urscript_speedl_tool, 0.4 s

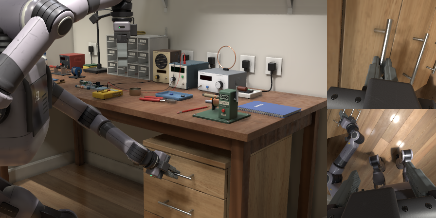R -128 169 1337, 0 100 0, 6 0 -100, 94. L 42 643 1564, 67 58 46, -39 80 -45, 12. Camera 668, 0 24 97, 100 0 0

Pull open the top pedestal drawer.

speedl(in_tool([0.000, 0.000, 0.000, 0.00, 0.00, 0.00]), a=5) # right
rq_move(0) # right
speedl(in_tool([0.016, 0.060, -0.078, 0.00, 0.00, 0.00]), a=5) # left
rq_move(255) # left
